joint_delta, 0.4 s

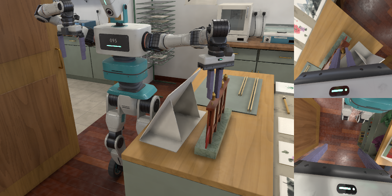R joints 131 38 -96 110 -53 97 -107, 346 -135 328, 0 0 -100, 0 100 0, 128. L joints 116 66 -99 44 -94 108 21, 438 647 263, 0 0 -100, 70 -71 0, 20. Torso joints 393. Base. Camera 1332 802 663, -81 -41 -42, -44 90 -3

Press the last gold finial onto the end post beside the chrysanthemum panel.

L481512501520508483510480 B500500500
